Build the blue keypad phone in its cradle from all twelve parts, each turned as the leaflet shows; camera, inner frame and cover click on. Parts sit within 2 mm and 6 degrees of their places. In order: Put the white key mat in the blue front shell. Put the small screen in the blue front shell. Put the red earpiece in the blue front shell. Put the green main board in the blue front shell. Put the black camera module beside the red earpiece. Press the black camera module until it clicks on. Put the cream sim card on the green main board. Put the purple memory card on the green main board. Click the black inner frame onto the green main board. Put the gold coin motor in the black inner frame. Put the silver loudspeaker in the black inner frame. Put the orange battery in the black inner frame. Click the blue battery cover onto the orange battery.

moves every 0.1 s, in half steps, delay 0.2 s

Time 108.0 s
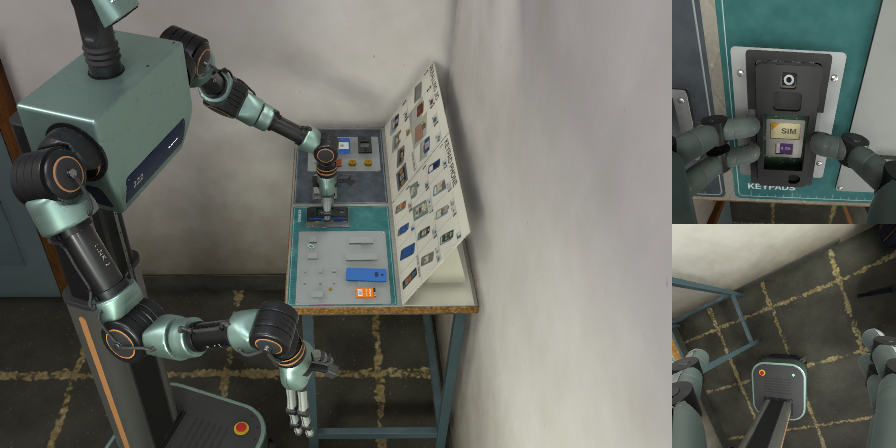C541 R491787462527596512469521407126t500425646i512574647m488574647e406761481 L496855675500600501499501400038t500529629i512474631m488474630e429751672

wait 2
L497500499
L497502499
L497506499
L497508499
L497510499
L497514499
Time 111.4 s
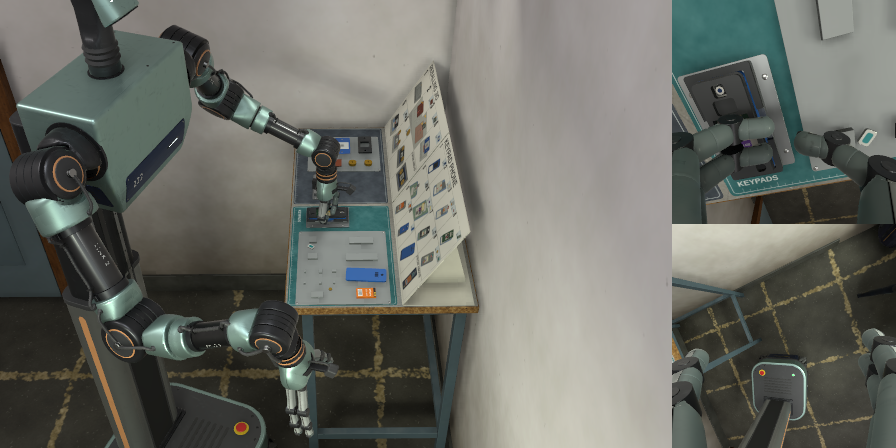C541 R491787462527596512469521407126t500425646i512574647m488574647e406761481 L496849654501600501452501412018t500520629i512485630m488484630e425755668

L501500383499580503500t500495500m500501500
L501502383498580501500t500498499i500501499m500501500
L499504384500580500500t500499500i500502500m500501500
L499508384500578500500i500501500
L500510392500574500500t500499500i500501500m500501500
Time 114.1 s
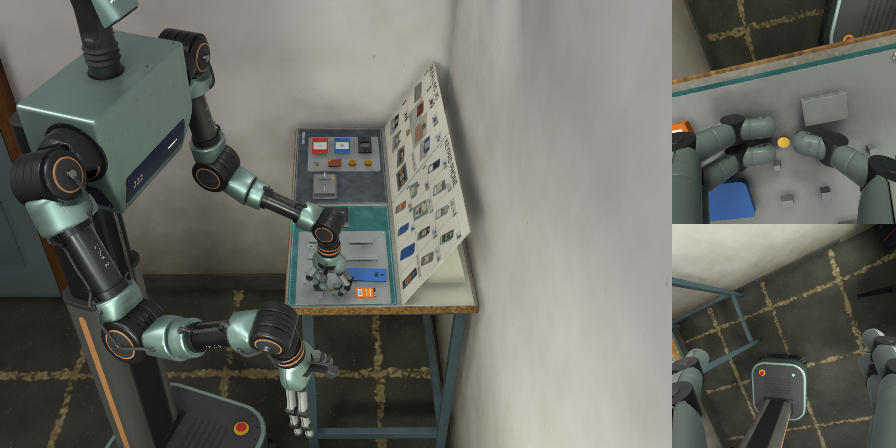C541 R491788462527596512469521407126t500425646i512574647m488574647e406761481 L497860598500600500404500526011t500515629i512486630m488487630e427772622

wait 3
L496500501
hold
L499500503
hold
hold
L498496501
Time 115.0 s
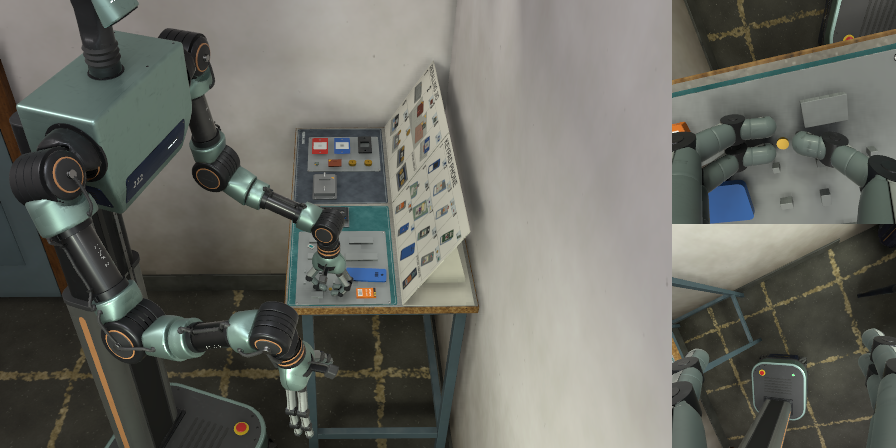C541 R491787462527596512469521407126t500425646i512574647m488574647e406761481 L497860598500600500404500526011t500515629i512486630m488487630e427772622

hold
hold
L500500500
hold
hold
hold
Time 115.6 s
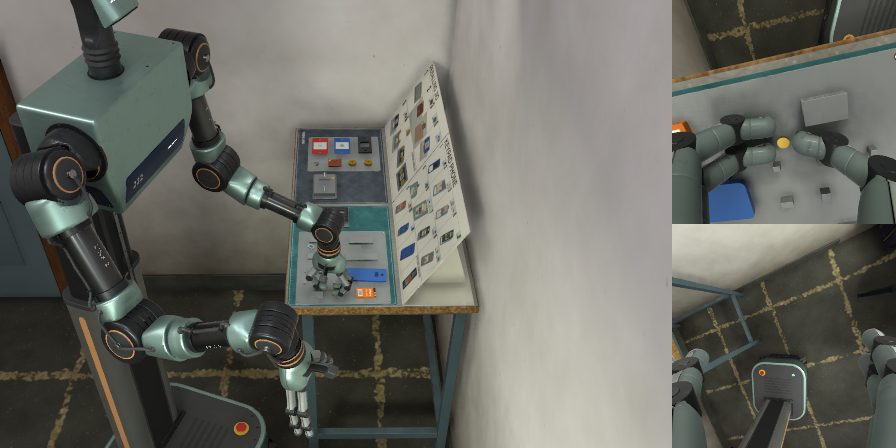C541 R491787462527596512469521407126t500425646i512574647m488574647e406761481 L497860598500600500404500526011t500515629i512486630m488487630e427772622

L498496501
hold
hold
L498500501
hold
hold
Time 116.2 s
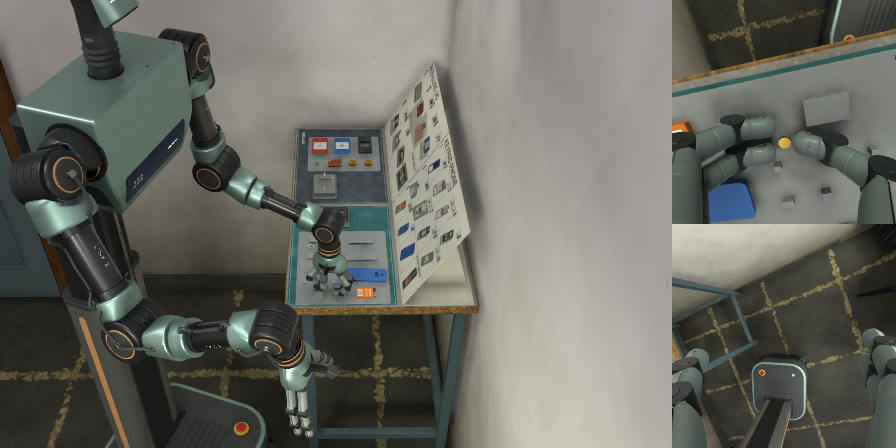C541 R491787462527596512469521407126t500425646i512574647m488574647e406761481 L497860598500600500404500526011t500515629i512486630m488487630e427772622

hold
hold
L496496501
hold
L498500501
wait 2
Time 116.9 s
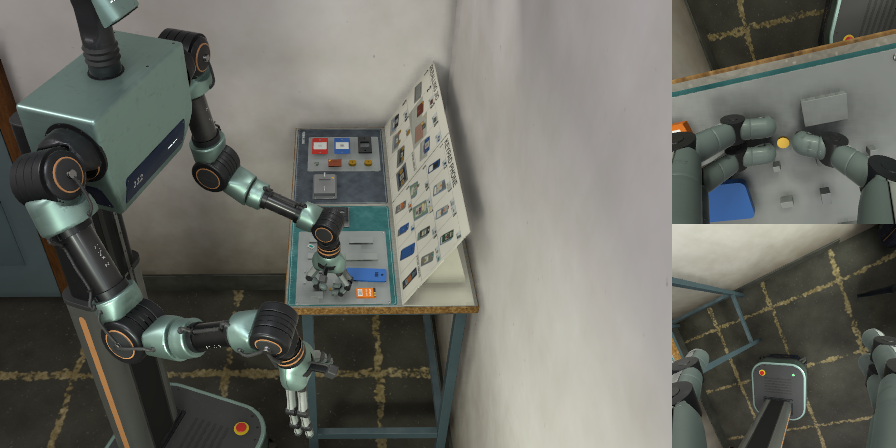C541 R491787462527596512469521407126t500425646i512574647m488574647e406761481 L497860598500600500404500526011t500515629i512486630m488487630e427772622

hold
Lt500496500i500504500m500503500
Li500505500m500504500
Lt500496500m500504500
Lt500496500i500505500m500504500
Lt500501500i500505500m500500501
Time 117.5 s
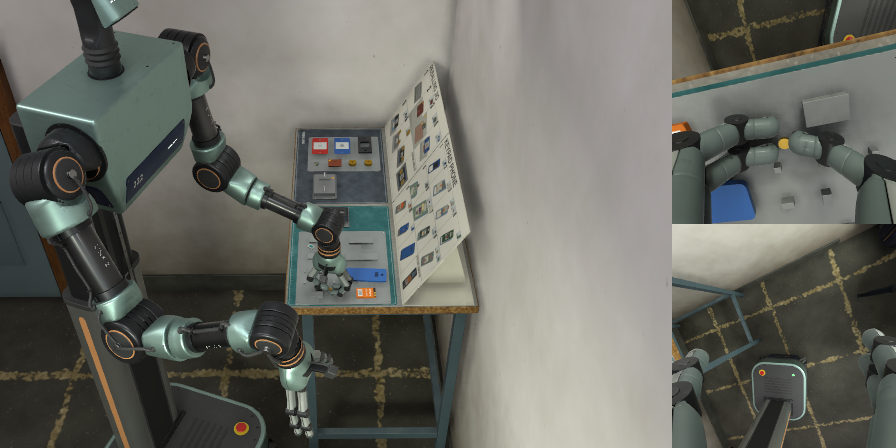C541 R491787462527596512469521407126t500425646i512574647m488574647e406761481 L497860598500600500404500526004t500511629i512490631m488490630e427772622

Li500505500
Lt500500499i500499499m500501499
Lt500498499i500499499m500502499
Lt500498500i500498500
Lt500500501i500500501m500501500
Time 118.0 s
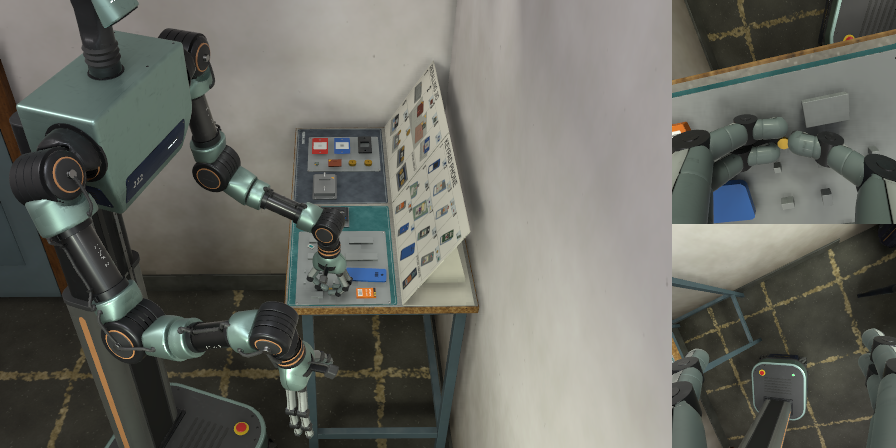C541 R491788462527596512469521407126t500425646i512574647m488574647e406761481 L497860598500600500404500526002t500511629i512493630m488490631e427772622

Lt500499500
Li500501500
hold
Lm500502499
hold
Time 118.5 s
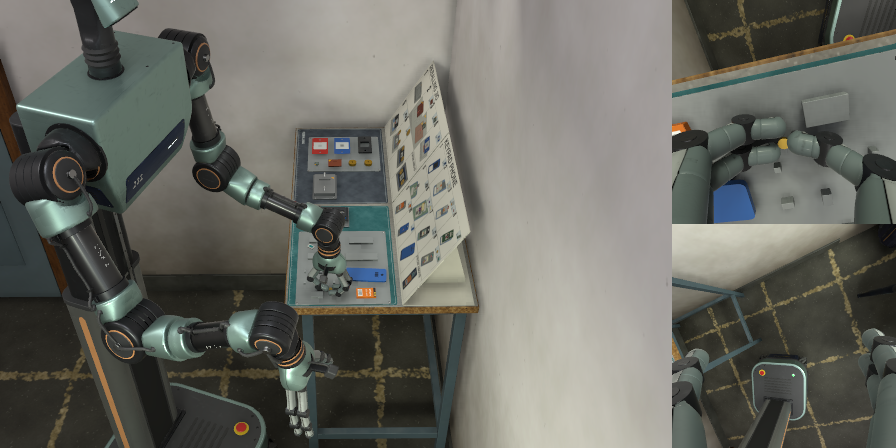C541 R491787462527596512469521407126t500425646i512574647m488574647e406761481 L497860598500600500404500526002t500511630i512494630m488490631e427772622

Li500501500
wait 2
L498490501
L497480503
L496470512
L493466526500498500500
L490464556500494500500
L484468584500490500500
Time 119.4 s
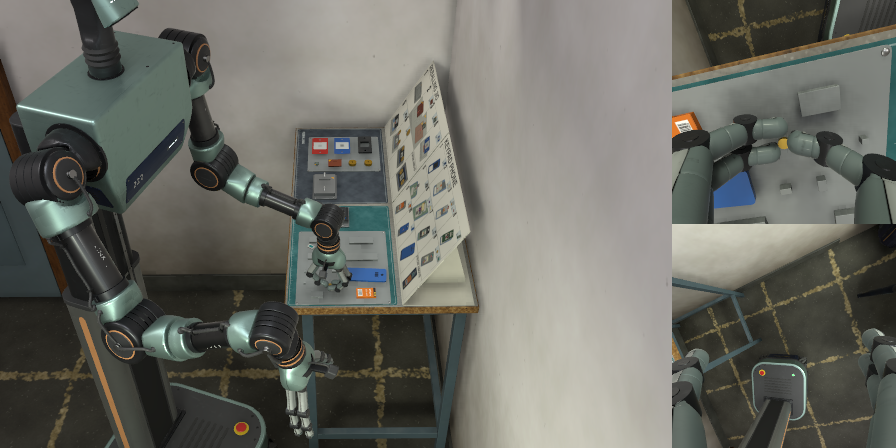C541 R491788462527596512469521407126t500425646i512574647m488574647e406761481 L497854601500600500403500525002t500511630i512494630m488490631e425772625

L481474609500488500500
L478480623500488500500
L476486630500488500500
L476490630498488501500
L476496630498486501500
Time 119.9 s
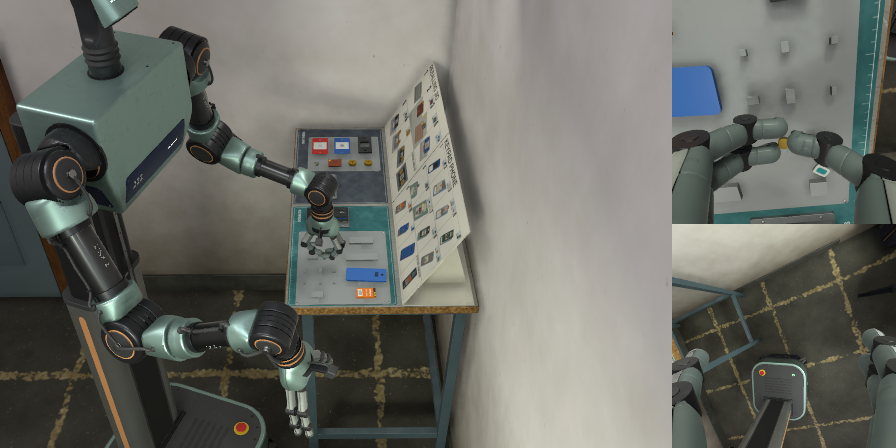C541 R491787462527596512469521407126t500425646i512574647m488574647e406761481 L491848632500600500401500515002t500511630i512494630m488490631e420766652

L477500627500486500500
L479504614500488500500
L481506598500490500500
L485508577502492499500
L488510556502494499500
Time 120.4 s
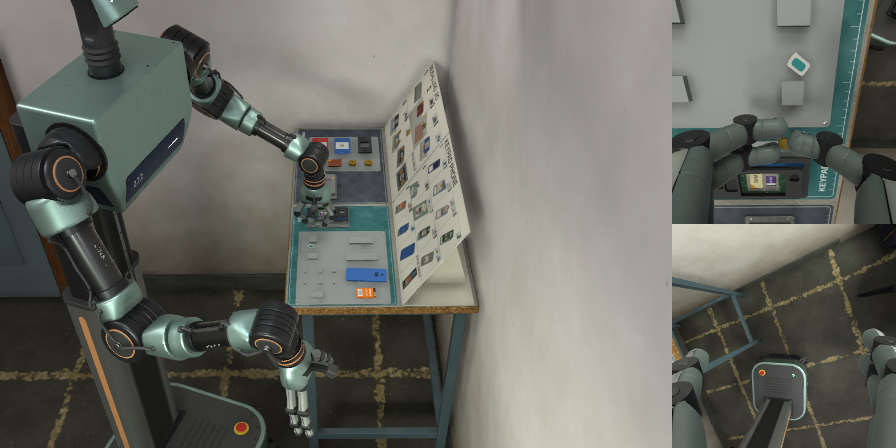C541 R491787462527596512469521407126t500425646i512574647m488574647e406761481 L486849662500600500400500504002t500511630i512494630m488490631e420750676

L490512540
L492512529500498500500
L496510517
L497510510
hold
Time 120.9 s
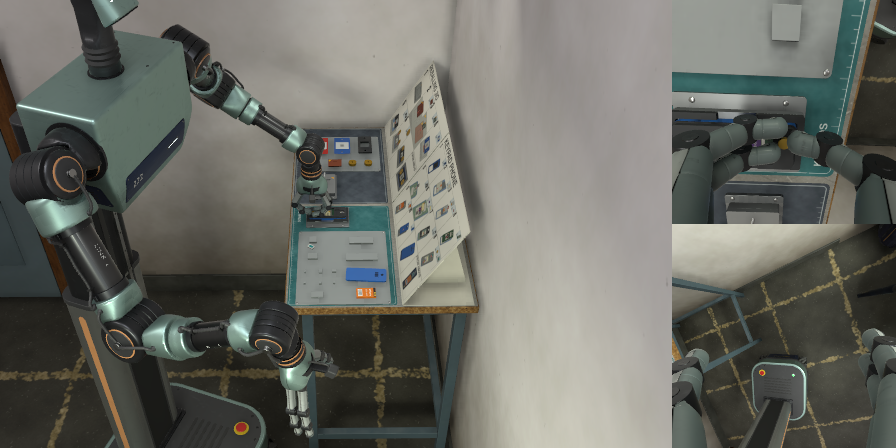C541 R491787462527596512469521407126t500425646i512574647m488574647e406761481 L485853671500600500400500501002t500511630i512494630m488490631e421747678

hold
hold
L496498500
hold
L497500499
L497502499500498500500
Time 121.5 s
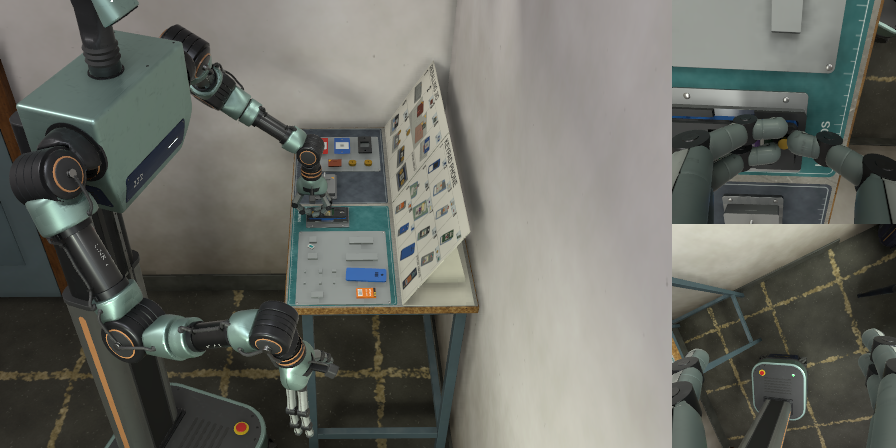C541 R491787462527596512469521407126t500425646i512574647m488574647e406761481 L485854671500600500400500501002t500511630i512494630m488490631e421748677

L497502499
L497502499
hold
hold
hold
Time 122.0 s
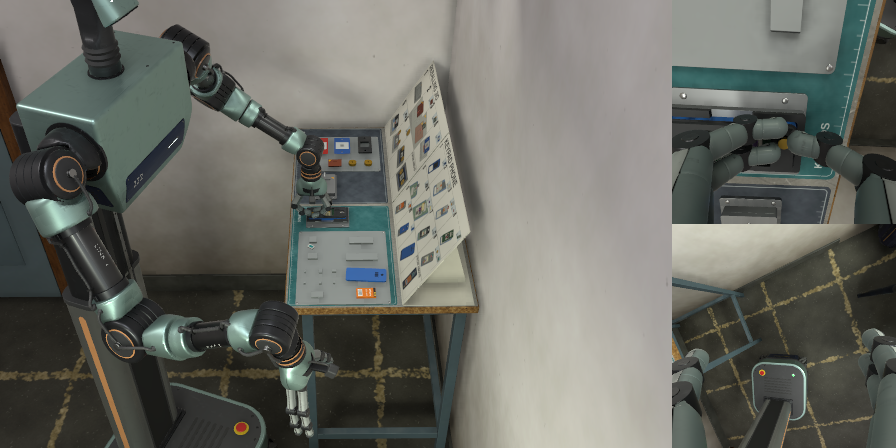C541 R491787462527596512469521407126t500425646i512574647m488574647e406761481 L485854671500600500400500500002t500511630i512494630m488490631e421749677

Lm500501500
Lt500501500m500501500
Lt500502500i500498500m500498500
Lt500503500i500497500m500497500
Lt500501500
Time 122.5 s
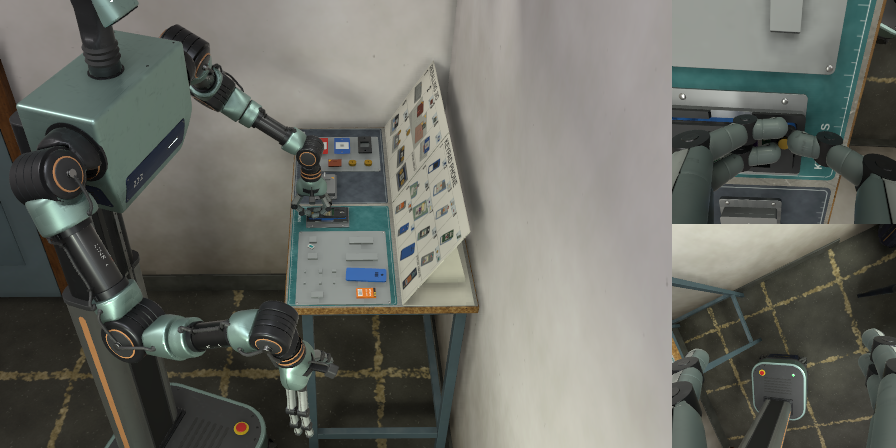C541 R491787462527596512469521407126t500425646i512574647m488574647e406761481 L485854671500600500400500500003t500512630i512494630m488490631e421749677

hold
Li500499500m500501500
Li500498500m500501500
Li500497500
hold
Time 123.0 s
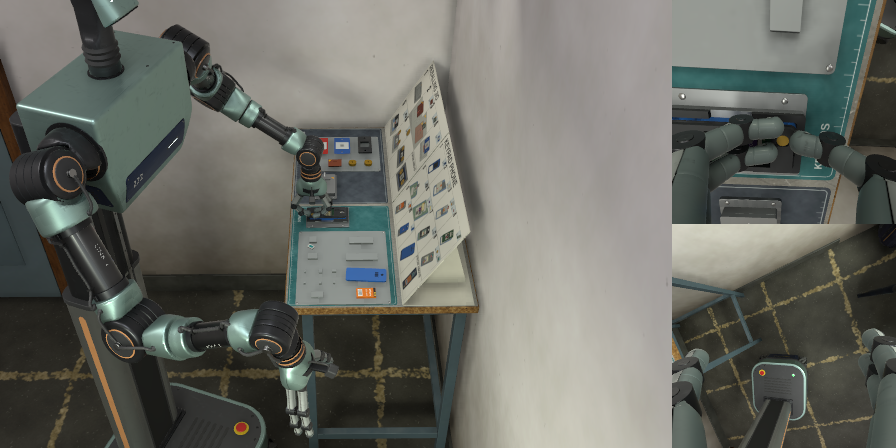C541 R491787462527596512469521407126t500425646i512574647m488574647e406761481 L485854671500600500400500500006t500513630i512491630m488488631e421749677

hold
L497488499500502500500t500506500i500493500m500494500
L497476493500504500500
L496472474497514499500
L495474450496528500500
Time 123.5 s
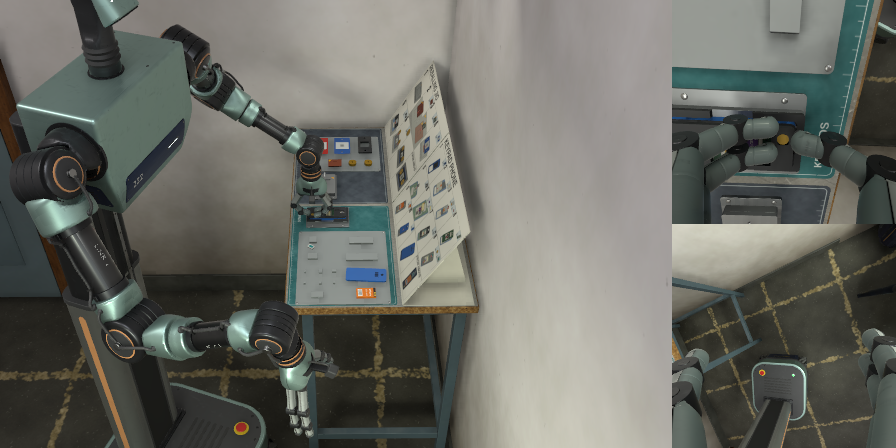C541 R491787462527596512469521407126t500425646i512574647m488574647e406761481 L484852670500600500400500502015t500517630i512485630m488485631e420747678

L494482421493546498500
L493492402492556497500
L493504406492554497500
L495512422495546498500
L497520443495532498500
